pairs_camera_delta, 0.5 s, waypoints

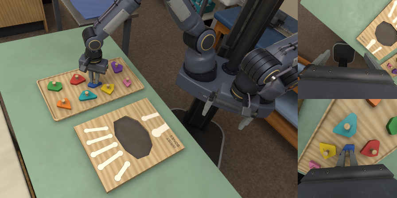R -243 -84 1011, -15 63 76, -97 -24 1, 14. L 237 62 720, -15 63 76, -93 -36 11, 110. Base. Camera 787, 16 -63 -76

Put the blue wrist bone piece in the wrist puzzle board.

R: position x=+16 y=-11 z=-38 rotation rx=-0.3 ry=+0.0 rz=+0.5 grip=-13 | L: position x=+0 y=+0 z=+0 rotation rx=+0.0 ry=-0.1 rz=+0.0 | base forward=+0 left=+0 turn_left=+0.0
